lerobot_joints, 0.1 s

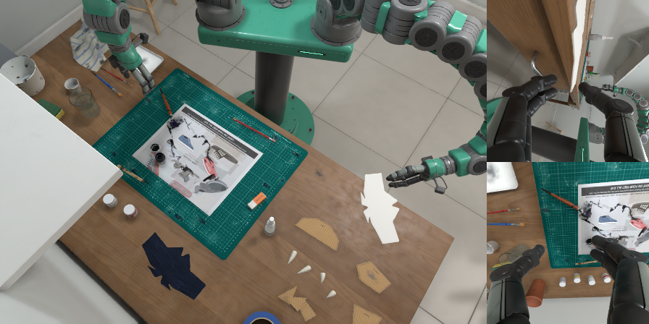R joints 10 4 12 27 -26 21 -66, 484 -366 215, 0 0 -100, 45 89 0, 71, tips 0 -45 146, 12 44 147, -12 43 146. L joints 31 27 18 13 40 35 33, 563 459 2, 33 -91 -26, 9 -24 97, 32, tips 0 25 146, 12 -24 146, -12 -24 147. Camera 1071 79 1039, -42 -9 -90, -18 98 -1
{"right_j1.pos": 10.4, "right_j2.pos": 4.0, "right_j3.pos": 11.8, "right_j4.pos": 26.7, "right_j5.pos": -26.3, "right_j6.pos": 20.8, "right_j7.pos": -65.9, "right_grip.pos": 56, "right_thumb_x.pos": 0.0, "right_thumb_y.pos": -44.6, "right_thumb_z.pos": 145.9, "right_index_x.pos": 11.5, "right_index_y.pos": 43.6, "right_index_z.pos": 146.9, "right_middle_x.pos": -11.5, "right_middle_y.pos": 42.9, "right_middle_z.pos": 146.3, "left_j1.pos": 31.4, "left_j2.pos": 26.7, "left_j3.pos": 18.4, "left_j4.pos": 13.4, "left_j5.pos": 40.2, "left_j6.pos": 35.1, "left_j7.pos": 33.1, "left_grip.pos": 25, "left_thumb_x.pos": 0.0, "left_thumb_y.pos": 25.0, "left_thumb_z.pos": 145.6, "left_index_x.pos": 11.5, "left_index_y.pos": -23.9, "left_index_z.pos": 146.3, "left_middle_x.pos": -11.5, "left_middle_y.pos": -23.8, "left_middle_z.pos": 146.5}

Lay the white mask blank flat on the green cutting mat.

{"right_j1.pos": 10.4, "right_j2.pos": 4.0, "right_j3.pos": 11.8, "right_j4.pos": 26.7, "right_j5.pos": -26.3, "right_j6.pos": 20.8, "right_j7.pos": -65.8, "right_grip.pos": 56, "right_thumb_x.pos": 0.0, "right_thumb_y.pos": -44.6, "right_thumb_z.pos": 145.9, "right_index_x.pos": 11.5, "right_index_y.pos": 43.3, "right_index_z.pos": 146.9, "right_middle_x.pos": -11.5, "right_middle_y.pos": 43.1, "right_middle_z.pos": 146.3, "left_j1.pos": 31.4, "left_j2.pos": 26.6, "left_j3.pos": 18.4, "left_j4.pos": 13.5, "left_j5.pos": 40.0, "left_j6.pos": 35.0, "left_j7.pos": 32.9, "left_grip.pos": 23, "left_thumb_x.pos": 0.0, "left_thumb_y.pos": 22.0, "left_thumb_z.pos": 145.6, "left_index_x.pos": 11.5, "left_index_y.pos": -21.9, "left_index_z.pos": 146.3, "left_middle_x.pos": -11.5, "left_middle_y.pos": -20.8, "left_middle_z.pos": 146.5}
